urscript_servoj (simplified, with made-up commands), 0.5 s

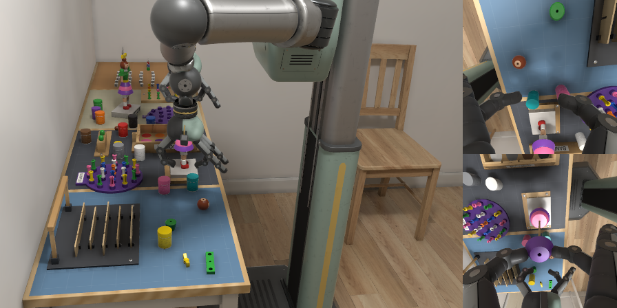R joints 112 13 -104 131 -67 8 28, 329 -6 224, 0 5 -100, -100 0 0, 28, tips 0 -24 128, 23 91 139, 0 22 130, -23 91 138. L joints 100 36 -121 136 -66 -12 -5, 337 165 113, -1 0 -100, 98 -18 -1, 48, tips 0 34 129, 23 -101 130, 0 -32 130, -23 -102 129. Torso joints 791. Base. Camera 421 1310 723, -16 -88 -44, -99 15 5
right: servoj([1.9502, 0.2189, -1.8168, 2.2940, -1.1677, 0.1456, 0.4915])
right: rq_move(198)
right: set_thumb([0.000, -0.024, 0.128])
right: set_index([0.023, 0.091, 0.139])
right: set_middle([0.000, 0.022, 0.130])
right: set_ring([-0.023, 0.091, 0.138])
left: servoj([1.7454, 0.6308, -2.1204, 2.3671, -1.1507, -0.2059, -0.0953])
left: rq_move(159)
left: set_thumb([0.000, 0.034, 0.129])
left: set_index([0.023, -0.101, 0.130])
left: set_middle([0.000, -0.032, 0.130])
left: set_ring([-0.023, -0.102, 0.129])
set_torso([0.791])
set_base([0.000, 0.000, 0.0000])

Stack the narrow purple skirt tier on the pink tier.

right: servoj([1.9302, 0.2117, -1.8336, 2.2875, -1.1629, 0.1188, 0.4859])
right: rq_move(228)
right: set_thumb([0.000, -0.020, 0.127])
right: set_index([0.023, 0.094, 0.136])
right: set_middle([0.000, 0.017, 0.129])
left: rq_move(157)
left: set_index([0.023, -0.102, 0.129])
set_base([0.000, 0.000, 0.0004])
